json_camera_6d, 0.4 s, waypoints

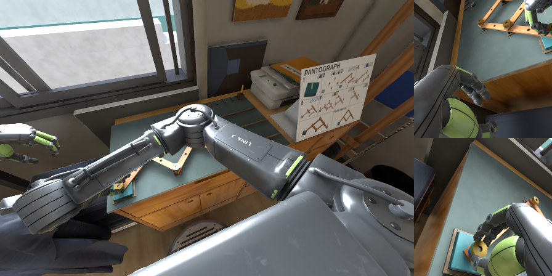R -286 152 444, -1 62 78, -14 -77 62, 19, tips 14 29 124, 24 62 125, 6 62 125, -10 43 56, -22 42 51. L -505 55 425, 0 63 78, -75 51 -42, 33, tips 15 -23 124, 23 -71 126, 6 -70 125, -10 -40 66, -21 -39 59. Base. Head -21 51. Camera 500, 0 -63 -78
{"right": {"position": [-0.286, 0.152, 0.444], "rotation": [-0.990, 0.102, -0.092, -0.138, -0.774, 0.618], "gripper": 0.019, "thumb": [0.014, 0.029, 0.124], "index": [0.024, 0.062, 0.125], "middle": [0.006, 0.062, 0.125], "ring": [-0.010, 0.043, 0.056], "little": [-0.022, 0.042, 0.051]}, "left": {"position": [-0.505, 0.055, 0.425], "rotation": [0.660, 0.586, -0.471, -0.751, 0.513, -0.415], "gripper": 0.033, "thumb": [0.015, -0.023, 0.124], "index": [0.023, -0.071, 0.126], "middle": [0.006, -0.070, 0.125], "ring": [-0.010, -0.040, 0.066], "little": [-0.021, -0.039, 0.059]}, "base": [0.000, 0.000, 0.000], "head": [-0.372, 0.890]}

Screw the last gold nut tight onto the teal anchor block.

{"right": {"position": [-0.285, 0.152, 0.445], "rotation": [-1.000, 0.015, -0.019, -0.024, -0.780, 0.625], "gripper": 0.003, "thumb": [0.016, 0.043, 0.120], "index": [0.023, 0.055, 0.123], "middle": [0.006, 0.056, 0.123], "ring": [-0.011, 0.043, 0.056], "little": [-0.021, 0.041, 0.051]}, "left": {"position": [-0.505, 0.054, 0.425], "rotation": [0.660, 0.586, -0.470, -0.751, 0.513, -0.415], "gripper": 0.032, "thumb": [0.015, -0.023, 0.124], "index": [0.023, -0.071, 0.126], "middle": [0.006, -0.071, 0.125], "ring": [-0.010, -0.040, 0.066], "little": [-0.021, -0.039, 0.059]}, "base": [0.000, 0.000, 0.000], "head": [-0.370, 0.891]}
